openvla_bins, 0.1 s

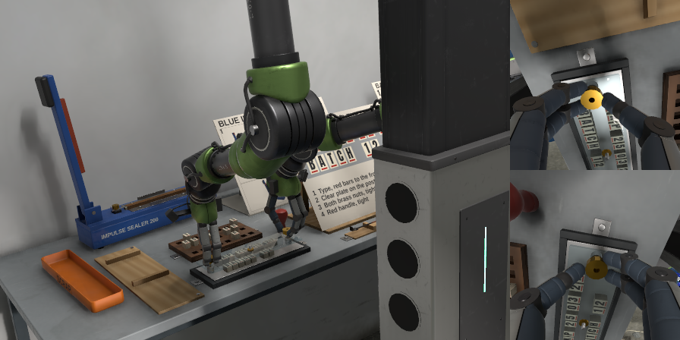R 78 142 1489, 9 96 27, 77 11 -63, 20, tips 0 -20 145, 12 17 147, -12 18 147. L -104 193 1374, 9 96 28, -30 -24 92, 14, tips 0 14 145, 12 -17 147, -12 -16 146. Base. Camera 605, -9 -96 -28

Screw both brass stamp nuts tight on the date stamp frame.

128 128 128 129 141 132 6 128 129 128 128 129 128 128 129 128 128 128 128 129 141 132 1 128 128 128 128 128 128 128 128 128 128 128 128
